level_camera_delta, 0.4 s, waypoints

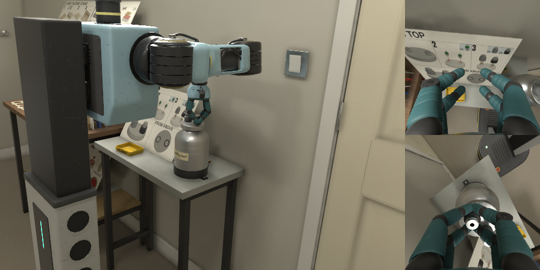R -3 363 1259, 0 100 0, -99 0 -16, 0, tips 19 -5 129, 19 6 130, -19 3 130, -19 -4 130. L -179 272 1462, 35 85 40, 74 0 -67, 26, tips 19 21 131, 19 -21 131, -19 -21 131, -19 21 131. Base. Camera 588, 1 32 95, 100 -4 0

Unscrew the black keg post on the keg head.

R501499499500380500500t499508496i500483491m500486492r500517490 L500500500500500500499t500499500i500500500m500500500r500500500 B500501500
